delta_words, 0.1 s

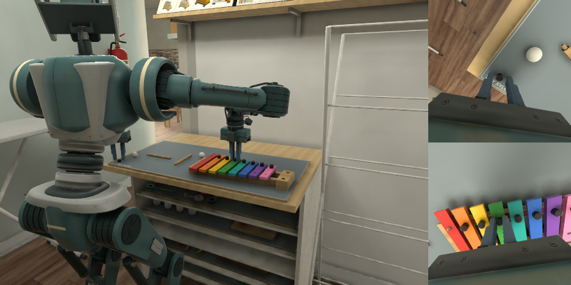R 76 394 1098, 0 100 -1, 87 0 -49, 14. L -433 427 1229, 0 100 0, 100 0 -5, 28. Base. Camera 460, -1 29 96, 100 2 0

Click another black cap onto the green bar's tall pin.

R right 0 open 15 L down 7 tipaway 0 close 21 B500500500
